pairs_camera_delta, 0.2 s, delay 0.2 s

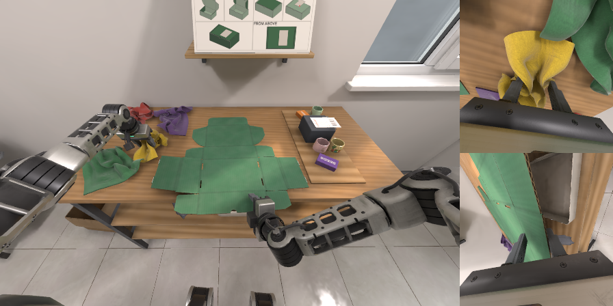R 77 172 552, -20 -14 97, 2 99 15, 40. L -372 -40 714, 0 43 90, -100 0 -1, 50. Base. Head 4 47. Camera 528, 0 -68 -73

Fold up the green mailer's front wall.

R: position x=+1 y=-19 z=-18 rotation rx=+0.5 ry=+0.0 rz=+0.0 grip=-29 | L: position x=+0 y=-52 z=-56 rotation rx=+0.1 ry=+0.0 rz=+0.1 | base forward=+0 left=+0 turn_left=+0.0 | head pan=+0.0 tilt=-0.1
